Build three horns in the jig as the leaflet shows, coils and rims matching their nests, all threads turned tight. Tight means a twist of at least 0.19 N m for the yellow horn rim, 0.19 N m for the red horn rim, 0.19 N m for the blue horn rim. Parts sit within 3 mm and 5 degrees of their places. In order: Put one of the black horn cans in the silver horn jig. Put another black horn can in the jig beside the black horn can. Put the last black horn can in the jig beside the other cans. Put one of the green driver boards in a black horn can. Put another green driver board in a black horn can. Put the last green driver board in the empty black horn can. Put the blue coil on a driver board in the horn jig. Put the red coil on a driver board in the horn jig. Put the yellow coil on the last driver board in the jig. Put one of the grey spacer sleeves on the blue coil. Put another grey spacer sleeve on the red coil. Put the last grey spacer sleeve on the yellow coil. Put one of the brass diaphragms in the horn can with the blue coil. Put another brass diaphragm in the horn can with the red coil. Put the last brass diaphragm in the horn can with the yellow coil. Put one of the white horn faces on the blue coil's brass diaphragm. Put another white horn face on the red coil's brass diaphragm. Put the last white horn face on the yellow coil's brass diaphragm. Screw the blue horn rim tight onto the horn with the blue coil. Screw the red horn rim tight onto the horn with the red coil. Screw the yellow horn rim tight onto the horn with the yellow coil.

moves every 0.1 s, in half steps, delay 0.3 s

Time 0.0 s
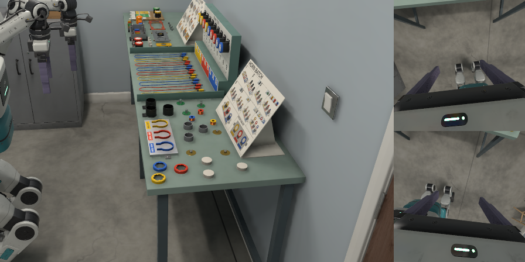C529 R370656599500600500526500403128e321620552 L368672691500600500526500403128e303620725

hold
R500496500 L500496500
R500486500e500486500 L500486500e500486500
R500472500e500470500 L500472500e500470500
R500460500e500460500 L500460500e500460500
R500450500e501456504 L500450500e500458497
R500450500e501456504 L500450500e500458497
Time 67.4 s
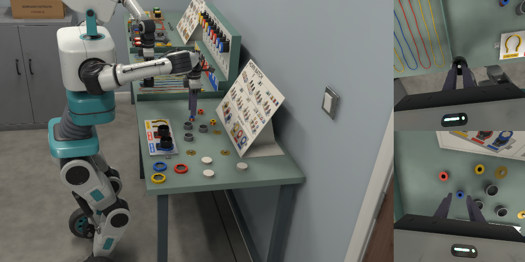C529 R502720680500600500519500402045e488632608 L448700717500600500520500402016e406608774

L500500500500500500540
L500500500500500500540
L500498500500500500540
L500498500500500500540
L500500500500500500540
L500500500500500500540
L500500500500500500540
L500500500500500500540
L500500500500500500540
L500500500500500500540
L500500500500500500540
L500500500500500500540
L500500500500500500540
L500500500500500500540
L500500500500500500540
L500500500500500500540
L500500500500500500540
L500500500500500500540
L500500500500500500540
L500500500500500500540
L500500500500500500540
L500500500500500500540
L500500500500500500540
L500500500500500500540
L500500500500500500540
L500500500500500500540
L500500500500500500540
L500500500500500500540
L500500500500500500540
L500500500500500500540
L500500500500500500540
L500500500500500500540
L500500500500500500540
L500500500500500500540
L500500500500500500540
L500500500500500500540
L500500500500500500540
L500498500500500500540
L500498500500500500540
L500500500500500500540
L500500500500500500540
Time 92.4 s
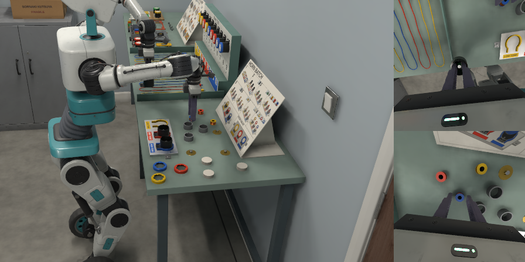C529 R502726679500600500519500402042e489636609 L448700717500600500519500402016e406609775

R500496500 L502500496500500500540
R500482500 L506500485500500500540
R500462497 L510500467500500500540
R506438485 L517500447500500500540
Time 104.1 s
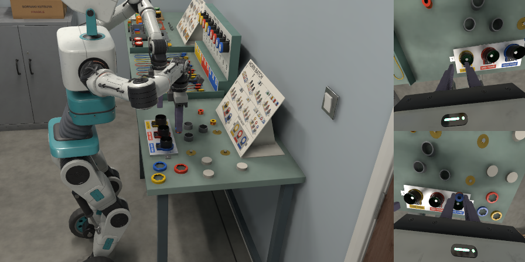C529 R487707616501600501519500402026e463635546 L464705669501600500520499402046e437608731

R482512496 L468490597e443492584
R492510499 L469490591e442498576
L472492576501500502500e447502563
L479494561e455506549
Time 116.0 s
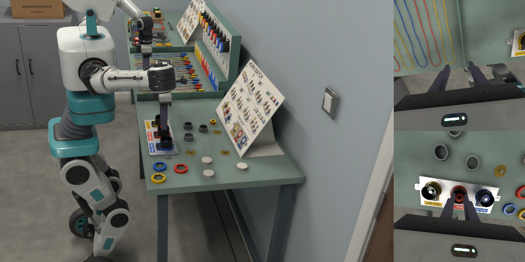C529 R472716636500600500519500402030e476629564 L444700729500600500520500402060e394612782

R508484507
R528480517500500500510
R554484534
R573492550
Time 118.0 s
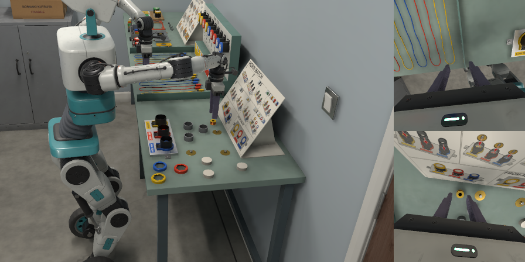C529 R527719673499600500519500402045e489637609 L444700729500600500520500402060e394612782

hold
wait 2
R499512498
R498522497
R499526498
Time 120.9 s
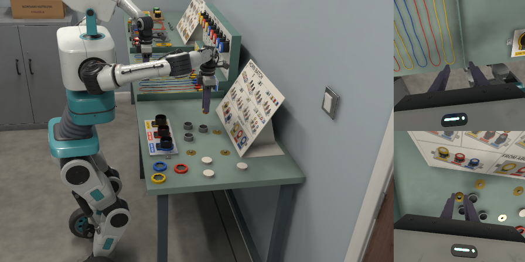C529 R515711670501600500519500402026e488631600 L444700729500600500520500402060e394612782

R396502479
R401502479e492482489
R414502483
R429502486
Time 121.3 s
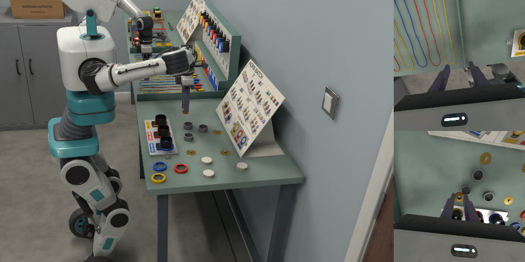C529 R491710665501600500519500402026e486625592 L444700729500600500520500402060e394612782

R448504492
R464506495
R479508496
R490508497
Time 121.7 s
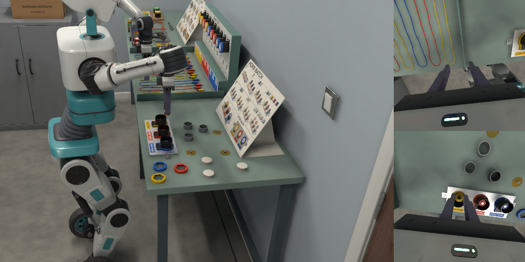C529 R473710661501600500519500402026e484622590 L444700729500600500520500402060e394612782

hold
R498502501
hold
R500500500
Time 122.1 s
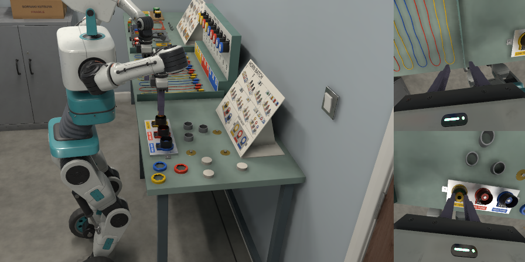C529 R467712660500600500519500402026e484622590 L444700729500600500520500402060e394612782

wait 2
R500502500
R500506497
R500508497
R502510499
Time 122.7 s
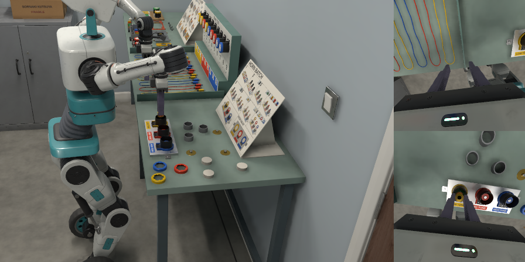C529 R467712660500600500519500402026e484622590 L444700729500600500520500402060e394612782

R500510500
R500510500
R500510500
R500510500
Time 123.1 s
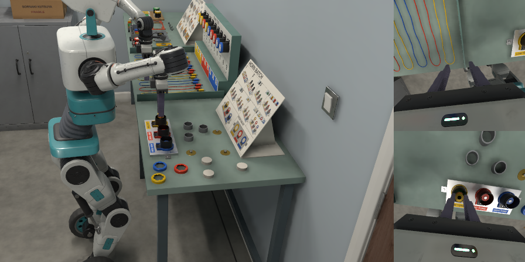C529 R467714660500600500519500402026e485623590 L444700729500600500520500402060e394612782

R500508500
hold
hold
hold
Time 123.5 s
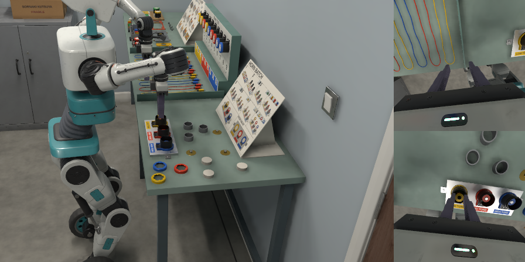C529 R467716660500600500519500402026e485624591 L444700729500600500520500402060e394612782

R500498500500500500510
R500500500500500500509
R500500500
hold
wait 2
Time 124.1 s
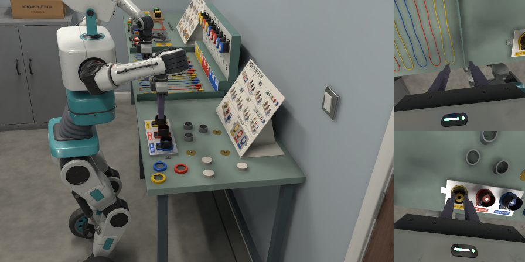C529 R467716660500600500519500402026e485625591 L444700729500600500520500402060e394612782

R502494499
R506484495
R524480482500500500523
R549484465e487498450
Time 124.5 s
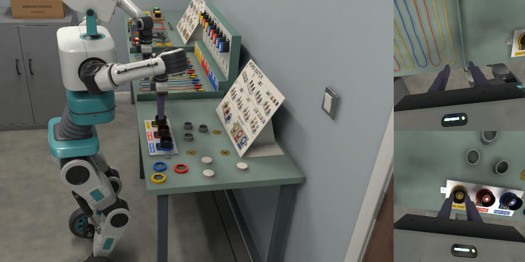C529 R467716660500600500519500402035e485625591 L444700729500600500520500402060e394612782

R568492451e484508436
R579498442e482514433
R580502439
R576502442
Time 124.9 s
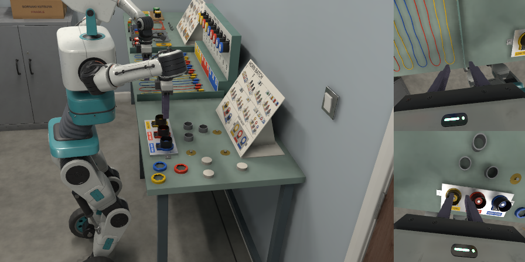C529 R475713655500600500519500402043e484624584 L444700729500600500520500402060e394612782

R567508449
R555514460
R539518473
R524522482
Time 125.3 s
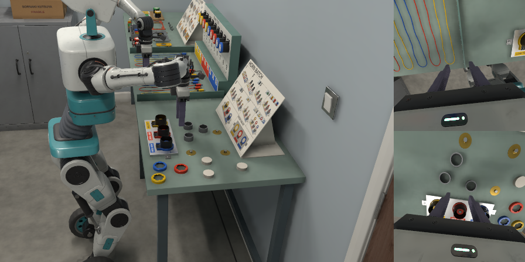C529 R492713642499600501519501402058e480628571 L444700729500600500520500402060e394612782

R513520490
R505514496
R503508500
hold
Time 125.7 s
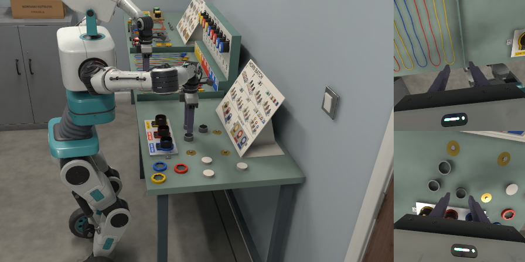C529 R499717636499600500519500402058e478632566 L444700729500600500520500402060e394612782

hold
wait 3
R499510498
R498522497
R498526497e502504503
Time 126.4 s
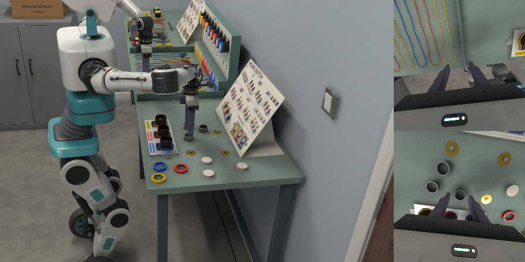C529 R500719636500600500519500402058e479633566 L444700729500600500520500402060e394612782

R500524500
R500516500
R500510500
hold
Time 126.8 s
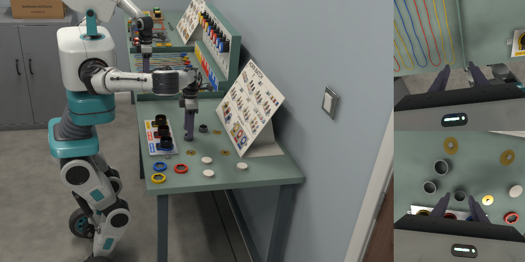C529 R499723636500600500519500402058e479634566 L444700729500600500520500402060e394612782

hold
R500500500500500500460
R500500500500500500460
R500500500500500500460
R500500500500500500460
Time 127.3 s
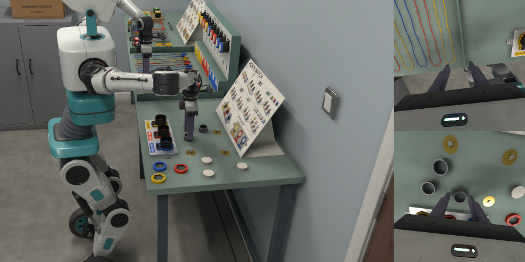C529 R499725636500600500519500402058e480634567 L444700729500600500520500402060e394612782

R500498500500500500490
R500486500500500500490
R499470498500500500490
R494448495
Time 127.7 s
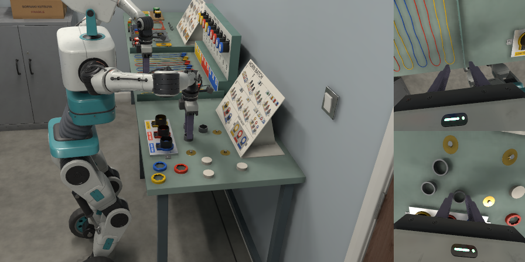C529 R499725636500600500519500402040e480634567 L444700729500600500520500402060e394612782

R485432486
R465440467
R443460445e455494441
R434482437e448508432
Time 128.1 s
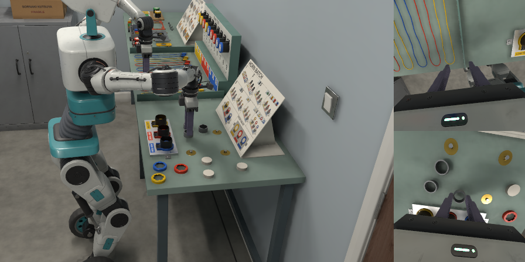C529 R499718635500600500519500402040e478632565 L444700729500600500520500402060e394612782

R437496440e449520436
R446502448
R456502458
R467504470
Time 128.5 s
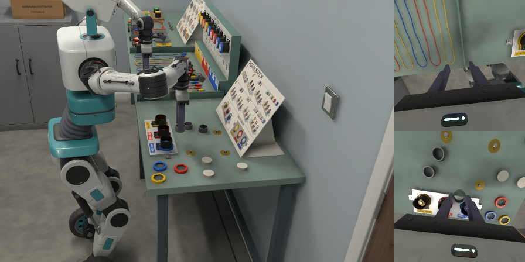C529 R488709625501600501519501402040e469631553 L444700729500600500520500402060e394612782

R479506479
R488508487
R492508493
hold
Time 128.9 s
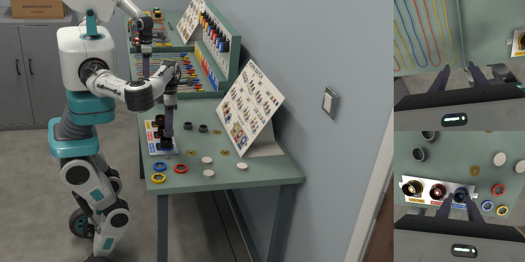C529 R478709616500600501519501402040e460637543 L444700729500600500520500402060e394612782

hold
hold
hold
hold
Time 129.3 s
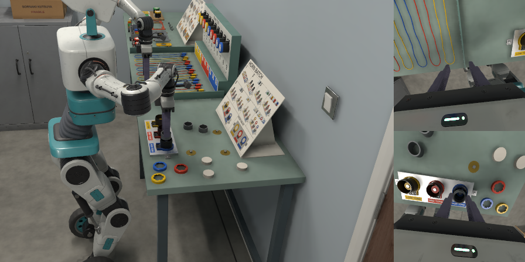C529 R476711614500600500519500402040e458639541 L444700729500600500520500402060e394612782

R502502499
R502506499
R500510497
R500510497
R500510500
R500510500
R500510500
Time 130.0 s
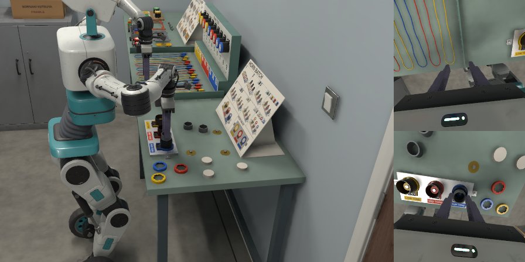C529 R477712614500600500519500402040e458639541 L444700729500600500520500402060e394612782

R500510500
R500510500
R500510500
R500508500500500500510
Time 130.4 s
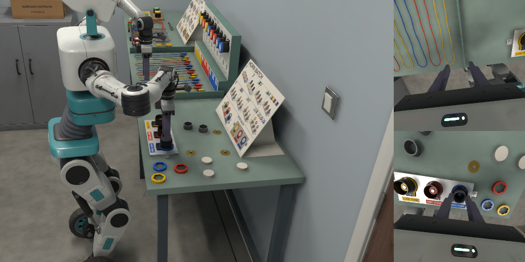C529 R477714614500600500519500402040e458640541 L444700729500600500520500402060e394612782

hold
hold
hold
hold
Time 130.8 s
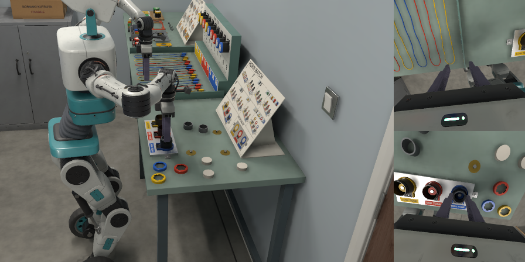C529 R477716614500600500519500402040e458640541 L444700729500600500520500402060e394612782

hold
R505488506
R514478515500500500508
R535480536e539464541
R555490559
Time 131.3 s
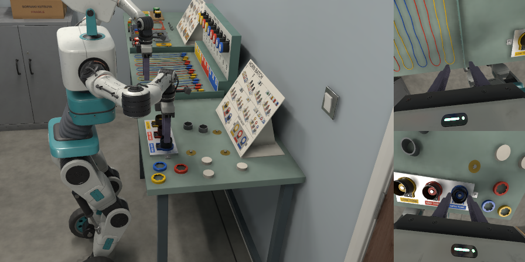C529 R477716614500600500519500402050e458640541 L444700729500600500520500402060e394612782

R567496575
R573500580
R575500582
R575500582e551486590
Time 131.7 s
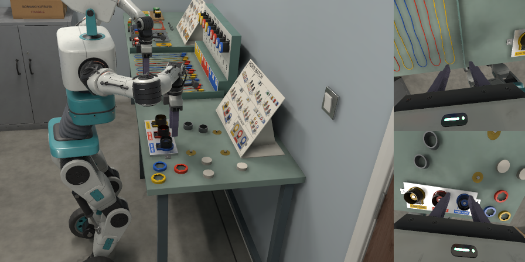C529 R486712623500600500519500402058e466634549 L444700729500600500520500402060e394612782

R572502578e542490589
R570504575e536498583
R560508562
R548514549
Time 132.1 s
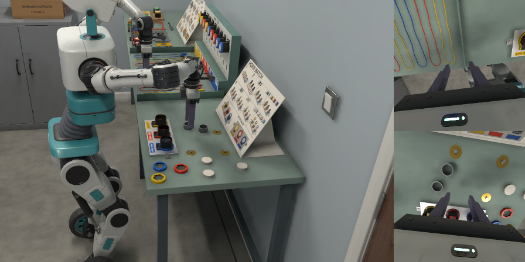C529 R502713641499600499519500402058e479629569 L444700729500600500520500402060e394612782

R533520533
R520524520
R510520507
R504512502
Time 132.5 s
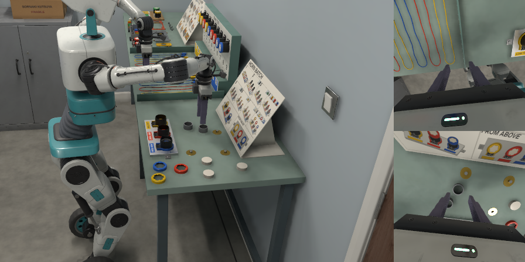C529 R513715654499600500519500402058e486630585 L444700729500600500520500402060e394612782

hold
R500502500
hold
hold
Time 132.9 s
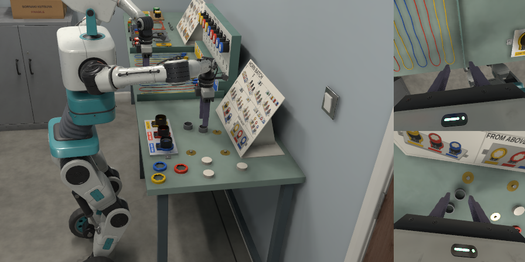C529 R515718656500600500519500402058e487633588 L444700729500600500520500402060e394612782

hold
R499510498
R499522498
R499526498
R500524500
R500516500
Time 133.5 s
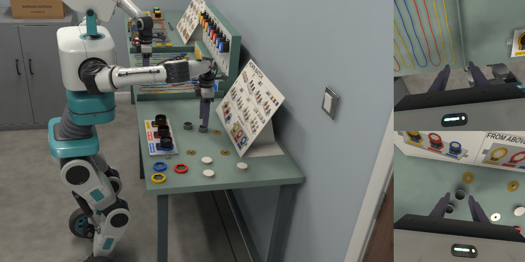C529 R515719656500600500519500402058e487633588 L444700729500600500520500402060e394612782

R500510500
hold
R500502500
R500500500500500500460
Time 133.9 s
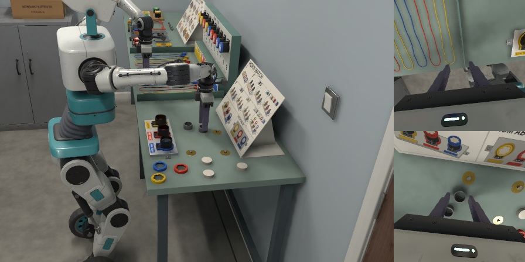C529 R515724655500600500519500402058e488636589 L444700729500600500520500402060e394612782

R500500500500500500460
R500500500500500500460
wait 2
R500500500500500500460
R500498500
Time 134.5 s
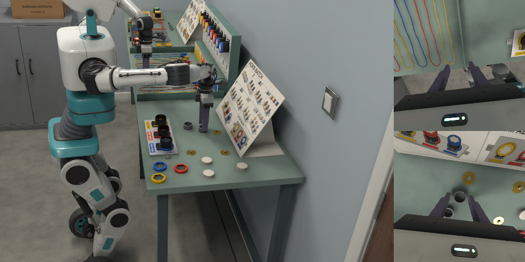C529 R515725655500600500519500402058e488636589 L444700729500600500520500402060e394612782

R500486500e498486504
R499468498
R492444496
R477428490
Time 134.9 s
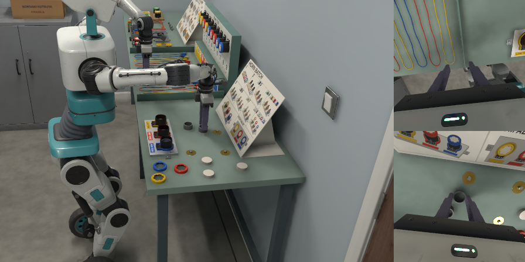C529 R515725655500600500519500402040e488636589 L444700729500600500520500402060e394612782

R447440477
R419464466e476472448
R406484459e473478445
R403496458
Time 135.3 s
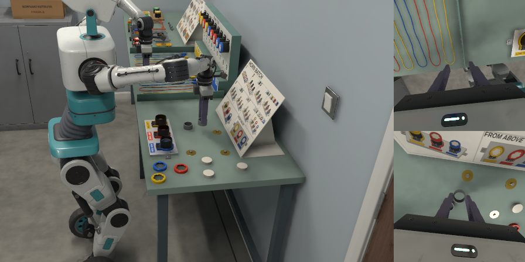C529 R513714654500600500519500402040e486630586 L444700729500600500520500402060e394612782

R404502460
R411502462
R422502466
R437502473e485496476
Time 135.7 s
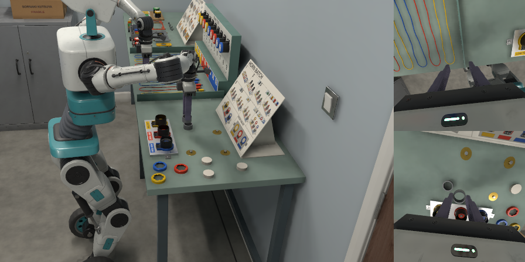C529 R494709646501600501519500402040e480626574 L444700729500600500520500402060e394612782

R453504481
R468506487
R481508492
R492508496
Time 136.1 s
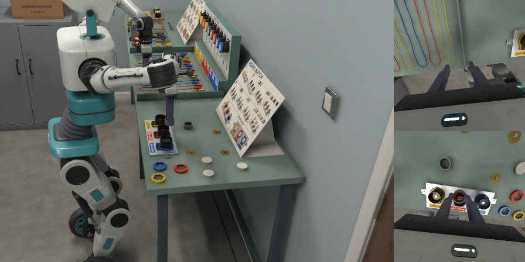C529 R477709639501600500519500402040e476626565 L444700729500600500520500402060e394612782

R497506500
hold
hold
hold
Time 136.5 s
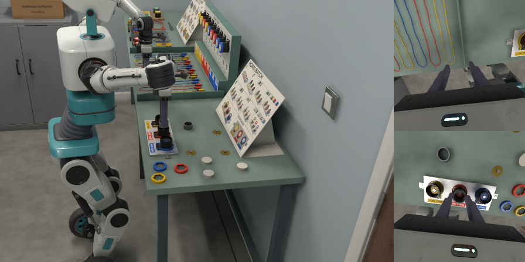C529 R472710637500600500519500402040e475626564 L444700729500600500520500402060e394612782

hold
R500500500
R500504497
R500508497
R500510497
R500512500
R500512500
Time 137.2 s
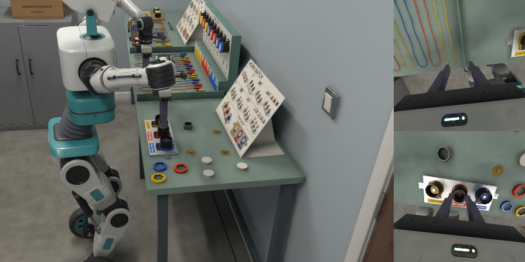C529 R472711637500600500519500402040e475627564 L444700729500600500520500402060e394612782

R500510500
R500510500
R500510500
R500510500
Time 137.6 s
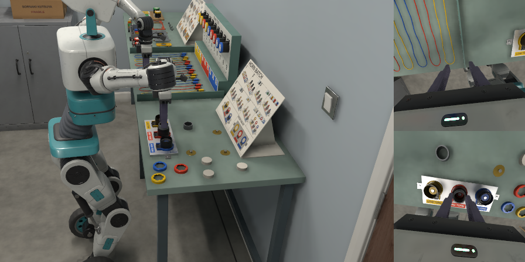C529 R472714637500600500519500402040e476628564 L444700729500600500520500402060e394612782

R500508500500500500510
hold
hold
hold
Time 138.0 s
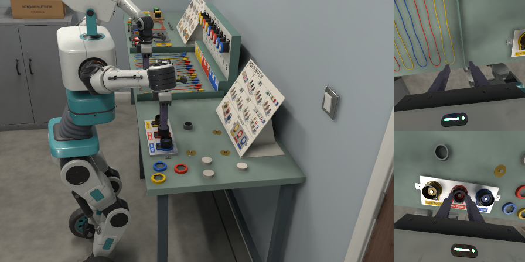C529 R472716637500600500519500402040e476629564 L444700729500600500520500402060e394612782

hold
hold
hold
hold
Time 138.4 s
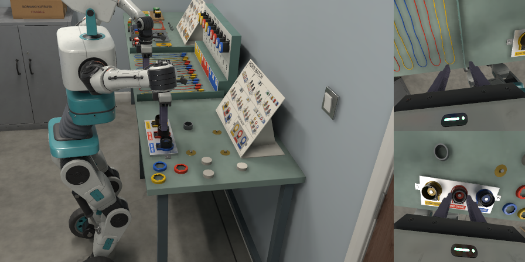C529 R472716637500600500519500402050e477629564 L444700729500600500520500402060e394612782

R502490503
R510480510500500500508
R528480527
R548488544e518484544
R562496556
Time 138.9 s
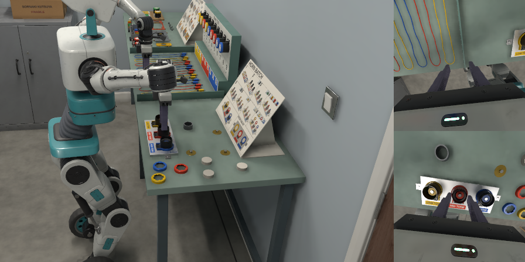C529 R473715637500600500519500402050e476629564 L444700729500600500520500402060e394612782

R567500562
R564502562
R560506555
R548512544
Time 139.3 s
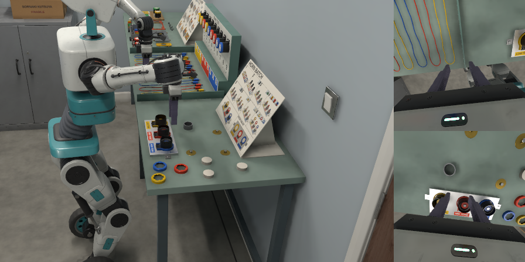C529 R484712647499600500519500402058e480626573 L444700729500600500520500402060e394612782

R537516532
R524520522e508504527
R514522512
R506516505
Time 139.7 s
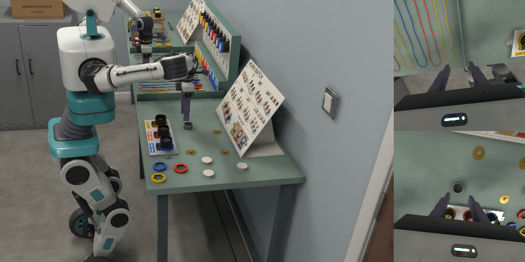C529 R495714658499600500519500402058e485628585 L444700729500600500520500402060e394612782

R501510502
R500504500
hold
hold
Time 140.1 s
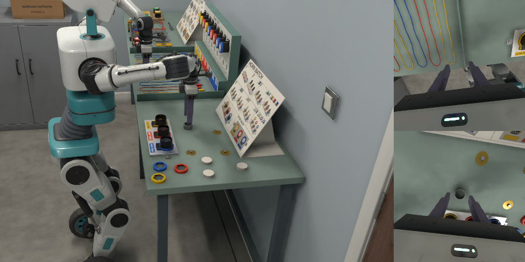C529 R498718661500600500519500402058e486629590 L444700729500600500520500402060e394612782

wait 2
R500510500
R502522499
R502526499
R500524500
R500518500
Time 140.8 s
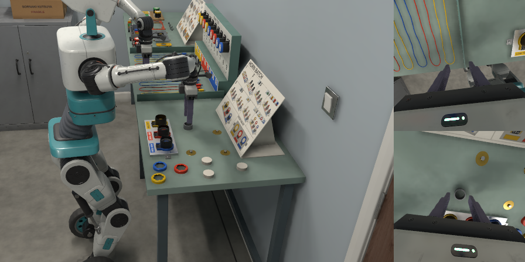C529 R498719661500600500519500402058e487630589 L444700729500600500520500402060e394612782

R500510500
R500504500
hold
R500500500500500500460
